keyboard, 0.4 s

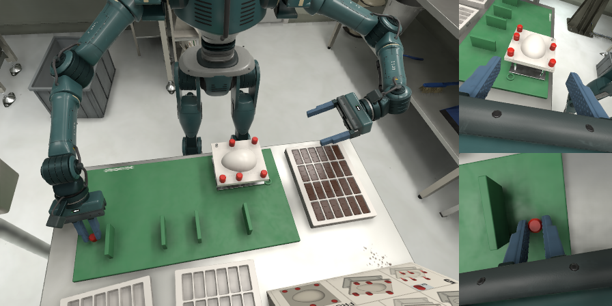R -316 726 210, 12 90 -43, -96 0 -27, 19. L 278 553 465, -91 38 -19, -21 -2 98, 90. Base. Camera 759, 5 83 55, 100 -6 0

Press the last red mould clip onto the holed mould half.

R> d1 r11 w1 x19
